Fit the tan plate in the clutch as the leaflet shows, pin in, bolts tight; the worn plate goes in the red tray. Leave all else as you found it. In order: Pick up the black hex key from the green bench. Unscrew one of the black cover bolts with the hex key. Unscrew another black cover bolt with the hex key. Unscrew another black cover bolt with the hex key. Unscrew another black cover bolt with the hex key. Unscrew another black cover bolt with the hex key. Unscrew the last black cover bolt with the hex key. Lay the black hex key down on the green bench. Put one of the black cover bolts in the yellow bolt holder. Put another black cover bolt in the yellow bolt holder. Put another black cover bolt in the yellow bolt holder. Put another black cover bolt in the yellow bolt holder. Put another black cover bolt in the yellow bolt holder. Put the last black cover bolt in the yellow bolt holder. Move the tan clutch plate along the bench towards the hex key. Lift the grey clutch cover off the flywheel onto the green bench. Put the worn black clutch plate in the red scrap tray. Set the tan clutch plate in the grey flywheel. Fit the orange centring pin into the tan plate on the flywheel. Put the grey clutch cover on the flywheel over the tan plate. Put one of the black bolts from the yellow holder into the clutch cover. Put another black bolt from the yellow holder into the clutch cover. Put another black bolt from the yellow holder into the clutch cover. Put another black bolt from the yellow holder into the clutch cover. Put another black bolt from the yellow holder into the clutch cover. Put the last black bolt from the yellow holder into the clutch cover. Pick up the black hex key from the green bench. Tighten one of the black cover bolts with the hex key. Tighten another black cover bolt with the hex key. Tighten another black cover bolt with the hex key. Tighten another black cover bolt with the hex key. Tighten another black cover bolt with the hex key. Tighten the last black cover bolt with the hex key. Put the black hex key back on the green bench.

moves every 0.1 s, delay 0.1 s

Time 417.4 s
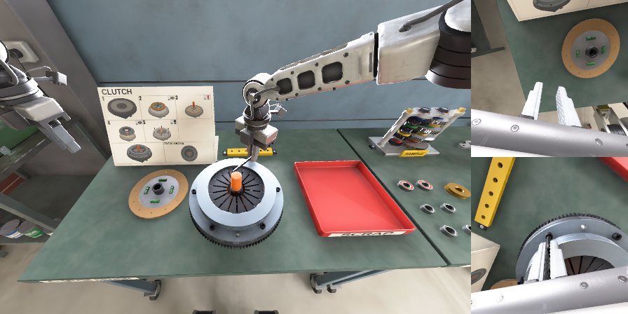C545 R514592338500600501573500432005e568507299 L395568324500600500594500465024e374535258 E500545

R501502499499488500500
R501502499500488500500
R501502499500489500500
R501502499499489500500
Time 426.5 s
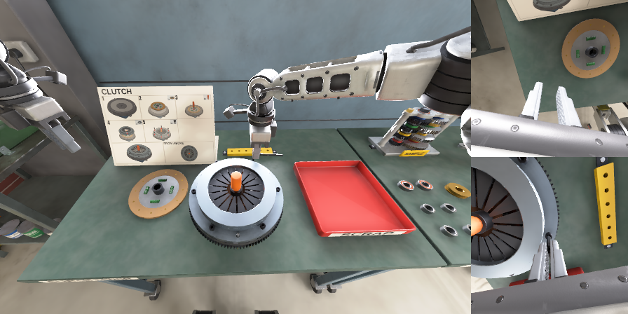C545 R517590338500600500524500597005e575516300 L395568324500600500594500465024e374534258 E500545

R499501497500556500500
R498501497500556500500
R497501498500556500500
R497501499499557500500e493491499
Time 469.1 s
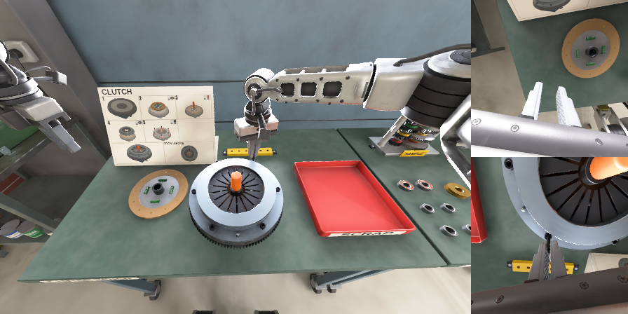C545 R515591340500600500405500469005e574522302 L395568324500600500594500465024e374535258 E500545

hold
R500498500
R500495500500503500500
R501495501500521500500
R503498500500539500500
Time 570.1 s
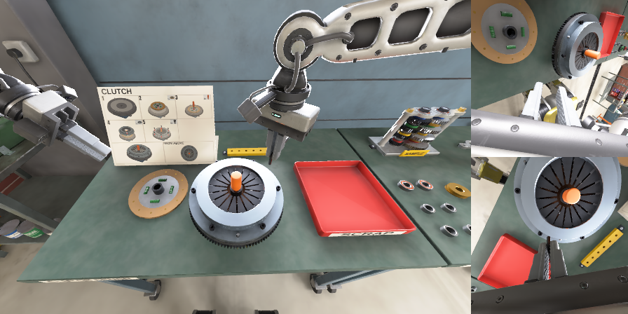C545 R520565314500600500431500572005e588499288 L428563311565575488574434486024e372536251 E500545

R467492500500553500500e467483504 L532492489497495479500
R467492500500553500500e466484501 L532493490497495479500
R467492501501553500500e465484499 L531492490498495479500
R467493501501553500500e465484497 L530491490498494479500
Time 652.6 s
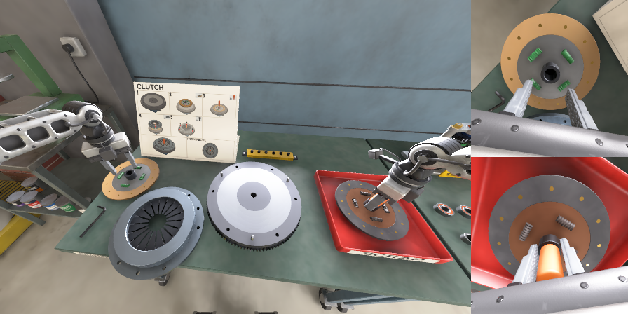C545 R608616308500600500584500554035e628532246 L401608341500600500587500549054e382542272 E500545

R500506499
R500503500
hold
hold
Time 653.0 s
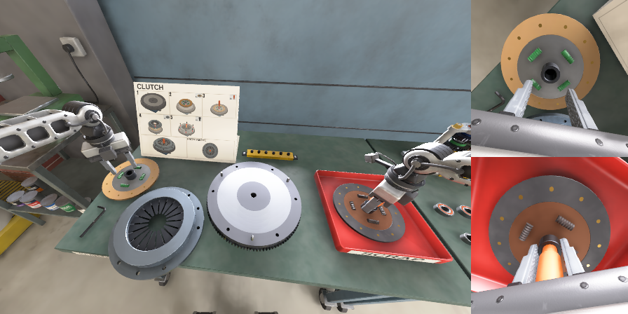C545 R608619308501600499584500554035e627532247 L401608341500600500587500549054e383542272 E500545

R500500500501500501515 L497506504
R500499500 L494512508
R500494499 L494518507
R500486499 L497521505
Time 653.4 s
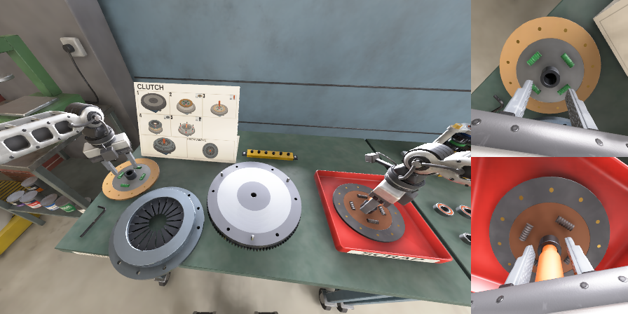C545 R608618309500600500584500554050e628532246 L399612343500600500587500549054e385544274 E500545

R499478499 L499520502
R499474499 L500516500
R500478499 L499509500
R500484500
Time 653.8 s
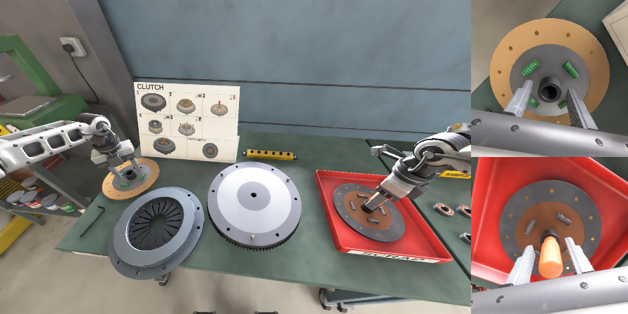C545 R608609308500600501584500554050e628531243 L399620344500600500587500549054e386547275 E500545

R500492500
R500497500
hold
hold
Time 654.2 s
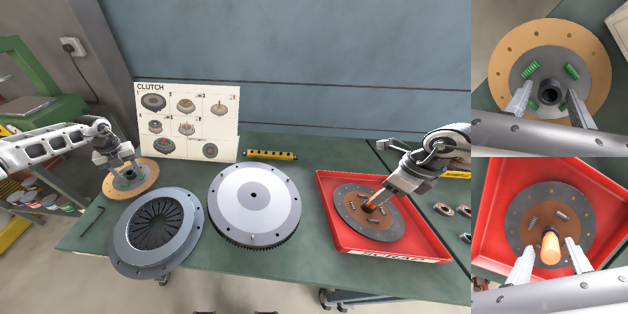C545 R607605308500600500584500554050e628531242 L399620344500600500587500549054e386547275 E500545

hold
hold
R500501500
R501501500
R501501500
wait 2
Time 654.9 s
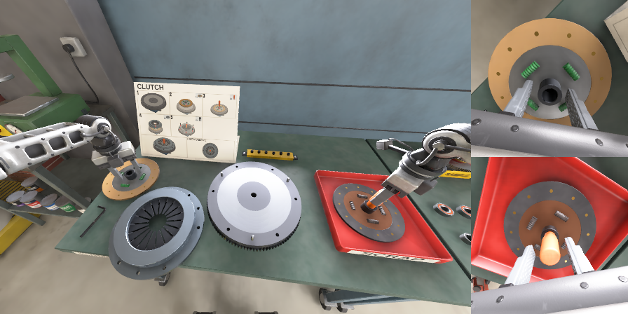C545 R608606308500600500584500554050e628531242 L399620344500600500587500549054e386547275 E500545

hold
L500500500500500500460
L500500500500500500460
L500500500500500500460
L500500500500500500490
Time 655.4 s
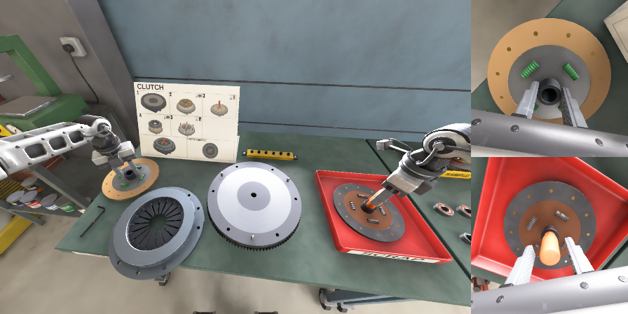C545 R608606308500600500584500554050e628531242 L399620344500600500587500549036e386547275 E500545

L500500500500500500490
L500500500500500500490
L501495499
L504486499
L514475497
L529468494
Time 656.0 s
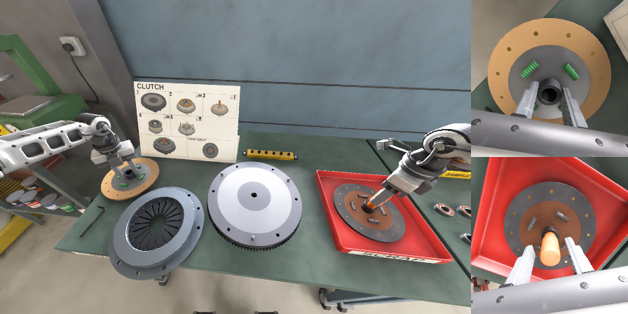C545 R608606308500600500584500554050e629531242 L400617343500600500587500549036e386546274 E500545

L541466489
L547470487
L549475487
L551477486
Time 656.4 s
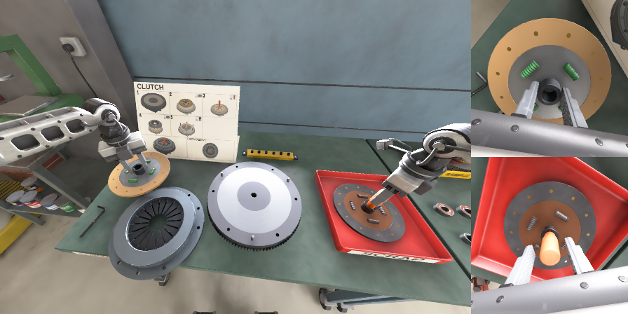C545 R608606308500600500584500554050e629531242 L421604337500600500587500549036e385542275 E500545

L551477486
L551478486
L550478486e516494519
L550479486e519492521
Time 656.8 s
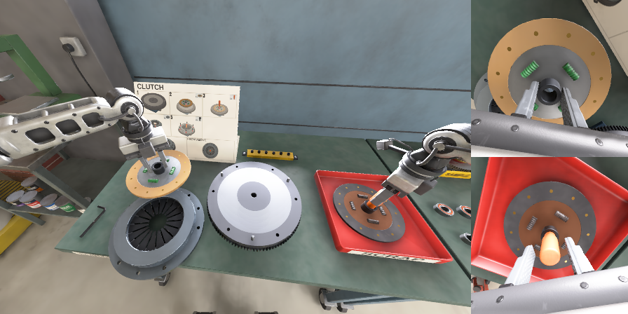C545 R608606308500600500584500554050e629531242 L440597332500600500587500549036e388541279 E500545

L551482486
L552486485
L553491485
L553495485
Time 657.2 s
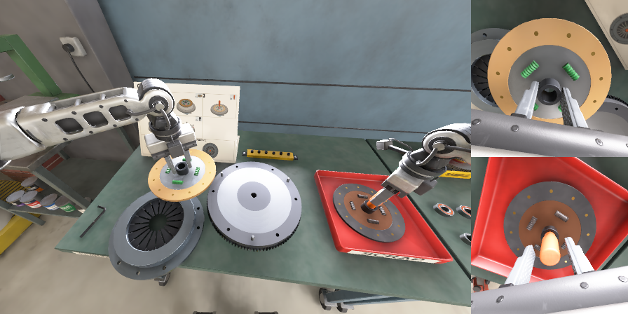C545 R608606308500600500584500554050e629531242 L466591325500600500587500549036e401540291 E500545

L553497485
L553497485
L553497485
L553497485
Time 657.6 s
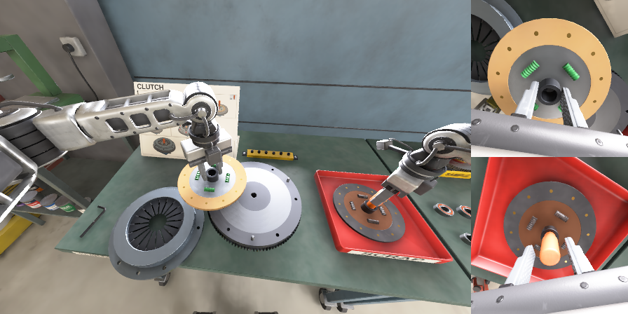C545 R608606308500600500584500554050e628531242 L489591318500600500587500549036e419541300 E500545

L552497485
L549498485
L540501488
L527505492
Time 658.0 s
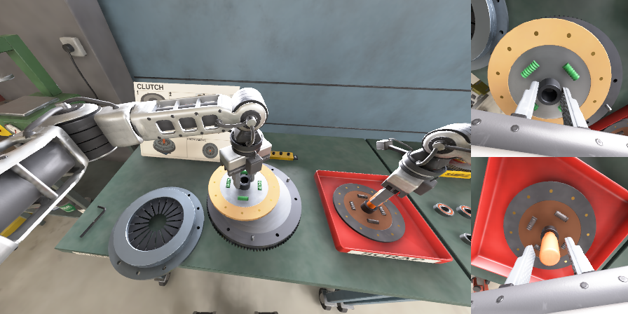C545 R608606308500600500584500554050e628531242 L510591312500600500587500549036e438542304 E500545

L514505496
hold
hold
hold
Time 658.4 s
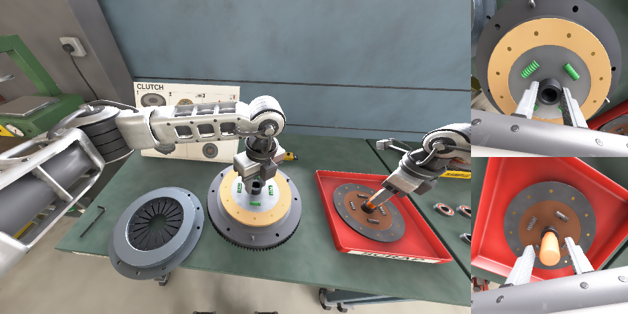C545 R608606308500600500584500554050e628531242 L514593311501600500587499549036e442543304 E500545

hold
L500502500
L500508499
L500509499
L500506500
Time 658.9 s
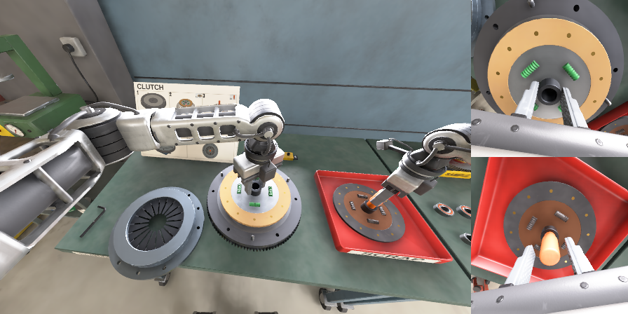C545 R608606308500600500584500554050e628531242 L514596311501600500587499549036e441545304 E500545

L500504500
L500503499
hold
hold
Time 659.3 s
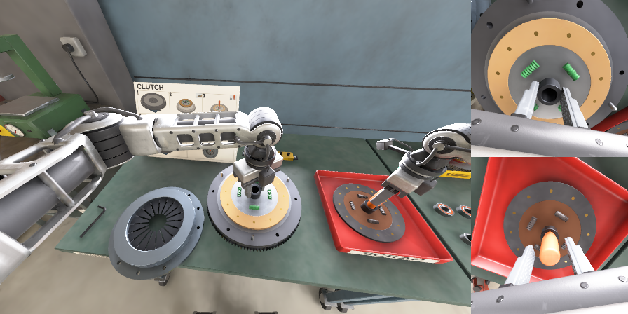C545 R608606308500600500584500554050e628531242 L514599311501600500587499549036e441546304 E500545

L500497500
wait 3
R500500500500500500460 L500500500500500500518
R500500500500500500460
R500500500500500500465
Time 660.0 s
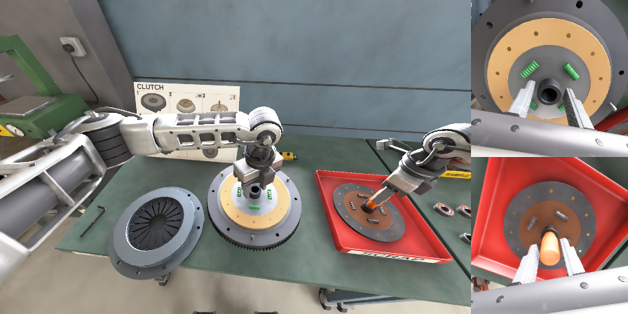C545 R608606308500600500584500554027e628531242 L514599311501600500587499549054e441546304 E500545

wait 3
R500496500 L500497499
R500487500 L500488499
R498477500 L500480500
R492470500 L500478500
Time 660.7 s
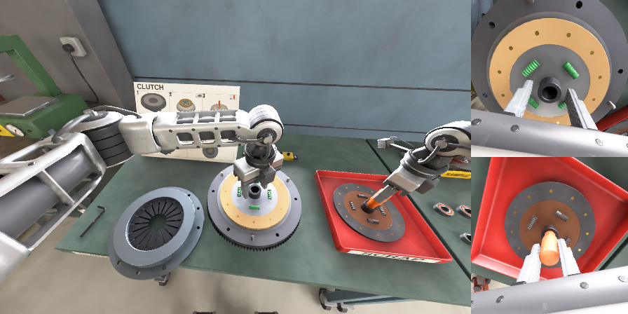C545 R608603308500600500584500554027e629531242 L514596311501600500587499549054e441544304 E500545

R481468500 L496482500
R463475501 L487492499
R449481501 L475500497
R443484501 L461503495
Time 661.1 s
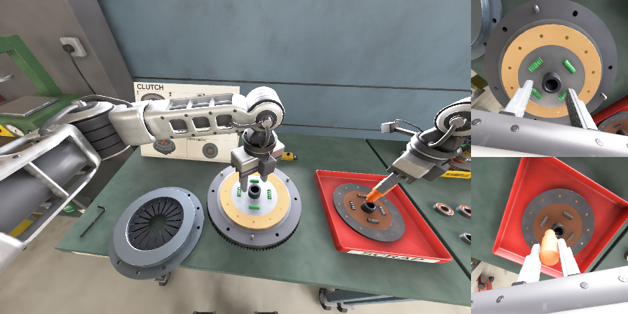C545 R596590309500600501584500554027e627529246 L510590310501600500587499549054e436541304 E500545

R443485501499500500500e488485536 L451504493500499500500
R443485500 L446505492
R444485501 L444505492499499501500
R444486501 L443505492499499501500
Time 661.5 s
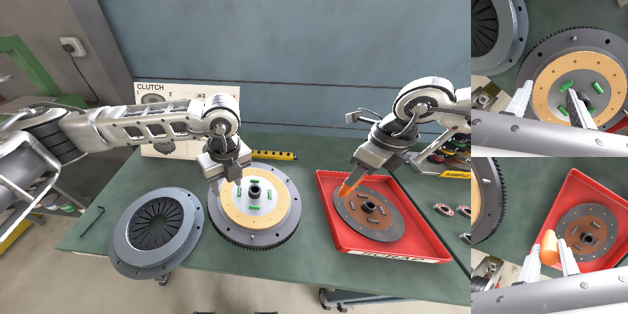C545 R571583310501600500584500554027e621522263 L488592307501600500587499550054e413542298 E500545

R443487500e473483540 L442506491
R443489501e468483540 L442506491500499500500
R443491501e463485539 L442506492500498500500
R442493501 L443506493
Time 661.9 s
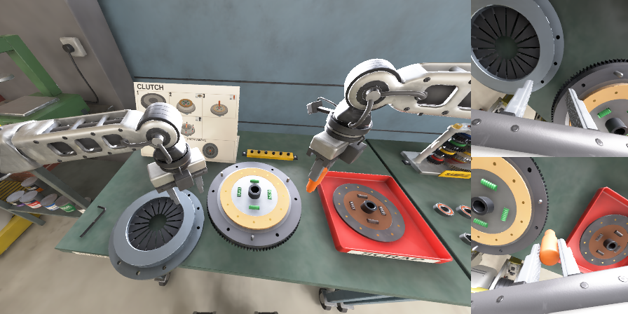C545 R546578310500600500584500554027e607515281 L463594304501600500586499551054e390542282 E500545

R443494501 L443507492
R446495501 L443507492500499501500
R453497501 L444506492500498501500
R466500501 L448505492
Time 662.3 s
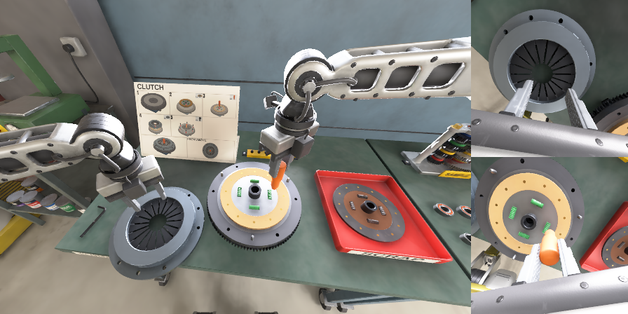C545 R521576311500600500584500554027e588512294 L438597301500600500585500552054e375539259 E500545

R480501500 L455505493499499500500
R491501500 L467503496
L479502498
L491501499
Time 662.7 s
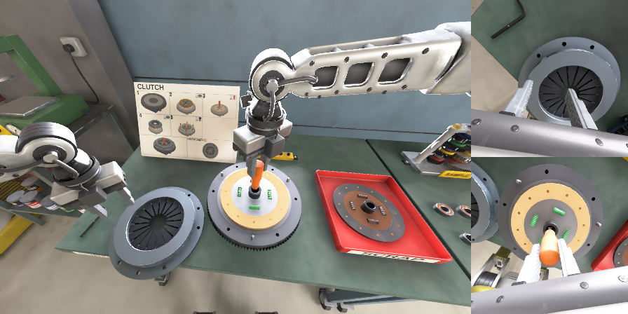C545 R513576311500600500584500554027e583512296 L420599298500600500584500554054e371535245 E500545

hold
hold
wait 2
R501501500 L500500500
R502504501
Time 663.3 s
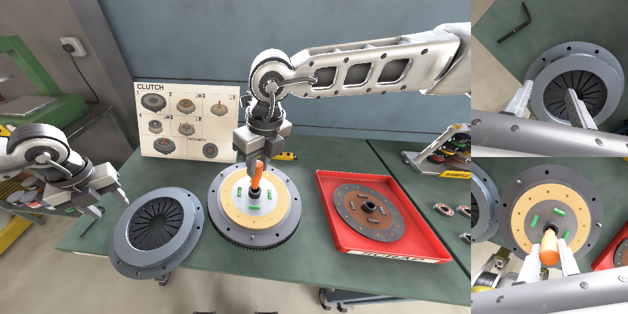C545 R513576311500600500584500554027e583512296 L419599298500600499584500554054e371535245 E500545

R502505501
R501505500
R500506499
R500506500
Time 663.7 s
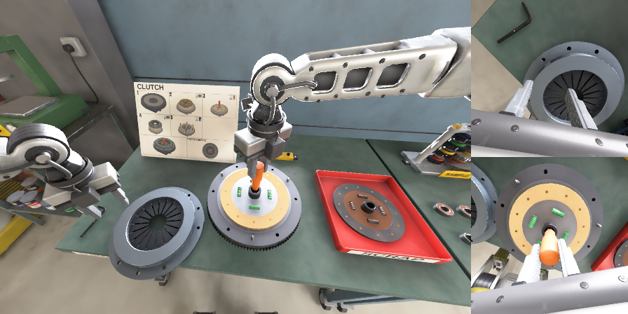C545 R514578311500600500584500554027e584513296 L419599298500600499584500554054e371535245 E500545

R500505500
R500505500
R500506500
R500506500e499499500
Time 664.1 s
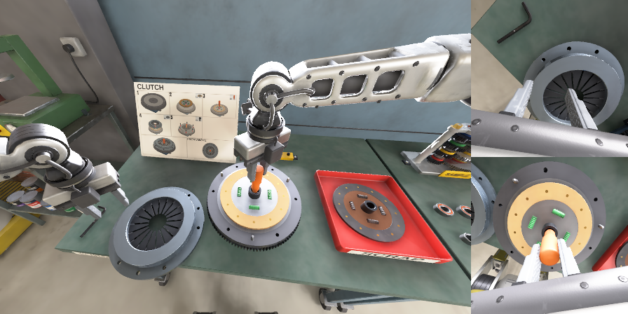C545 R514581311500600500584500554027e583515297 L419599298500600499584500554054e371535245 E500545

R500505500
R500505500
R499505500
R498505500
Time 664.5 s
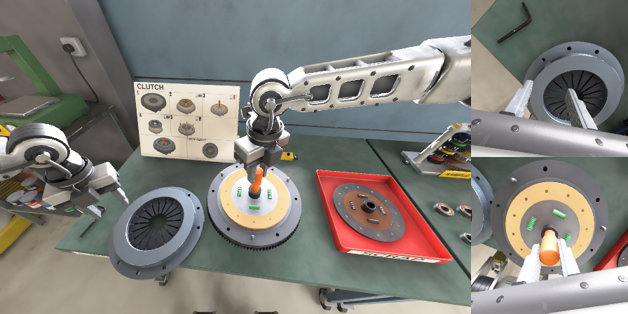C545 R514583311500600500584500554027e583515297 L419599298500600499584500554054e371535245 E500545

R498505500
R499505500
R499505500
R499506500
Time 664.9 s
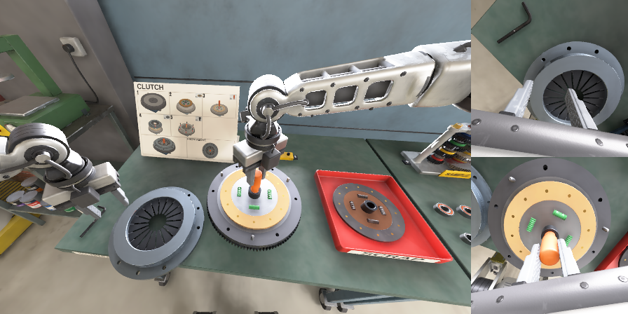C545 R513585311500600500584500554027e582516298 L419599298500600499584500554054e371535245 E500545

R499506500
R500506500
R500505500
R500504500
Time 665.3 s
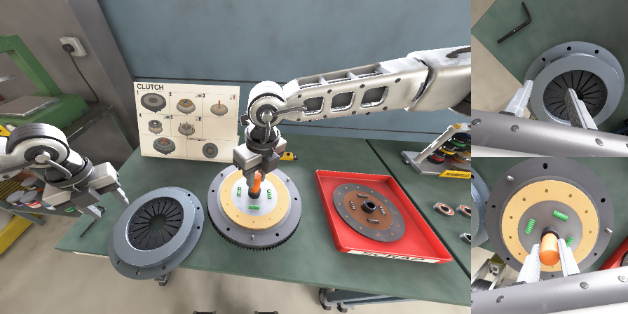C545 R513588311500600500584500554027e582517298 L419599298500600499584500554054e371535245 E500545

hold
hold
R499500500
hold
R499500500500500500527 L500503500
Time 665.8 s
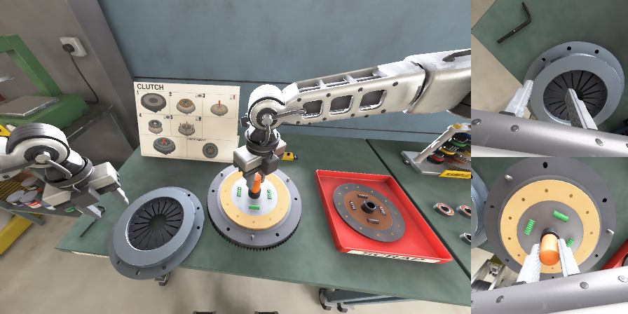C545 R513589311500600500584500554027e582518298 L419599298500600499584500554054e371535245 E500545

L500509500
R500496500 L500513500501499500500
R501486500 L500514500
R501479500 L500511499500500500500
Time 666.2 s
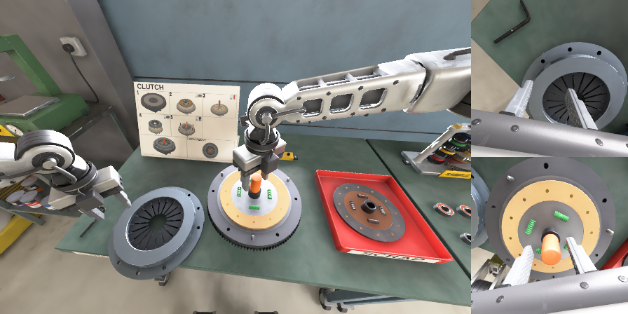C545 R513586311500600500584500554054e582516298 L419604298500600500584500554054e371536245 E500545

R500478500
R495482499 L500502500
R486490496
R473497493
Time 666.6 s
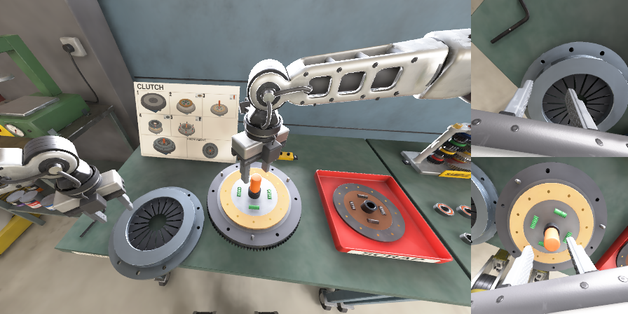C545 R510579310500600500584500554054e580513297 L419605298500600500584500554054e371536246 E500545

R460504488
R451512485
R447520485
R446525485e444511506
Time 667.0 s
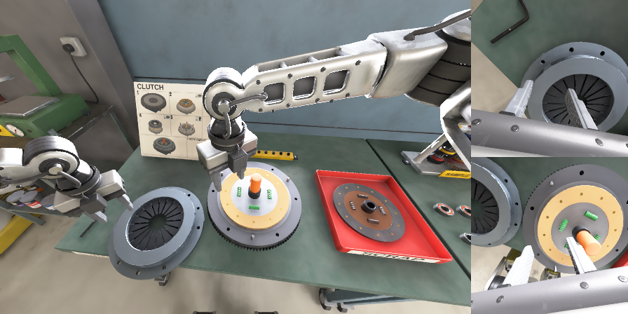C545 R490583305500600500584500554054e561515302 L419605298500600500584500554054e371536246 E500545

R447527485
R450529485
R457532488
R469532492
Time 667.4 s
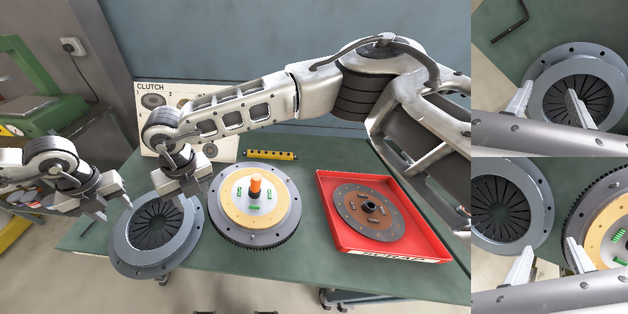C545 R469596299501600500584500554054e538522302 L419605298500600500584500554054e371536246 E500545

R484528496
R494520499
R499509500
R500502500
